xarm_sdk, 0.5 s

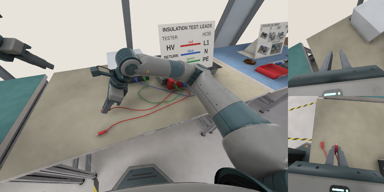R 416 148 81, -4 52 -85, 100 8 0, 13. L 623 436 203, 55 -11 -83, -19 -98 0, 30. Base. Camera 134 -6 454, 68 -7 -73, -10 -99 0
right.set_servo_cartesian([415.5, 148.4, 80.5, -179.7, -31.2, 94.3])
right.set_gripper_position(83)
left.set_servo_cartesian([622.5, 435.9, 202.9, -180.0, -34.0, -11.3])
left.set_gripper_position(196)
base.move(0.0, 0.0, 0.0)

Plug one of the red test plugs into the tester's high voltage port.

right.set_servo_cartesian([493.8, 127.9, 80.8, -179.8, -31.4, 58.7])
right.set_gripper_position(0)
left.set_servo_cartesian([622.6, 436.3, 202.6, -180.0, -33.9, -11.2])
base.move(-0.1, 0.0, 0.0)
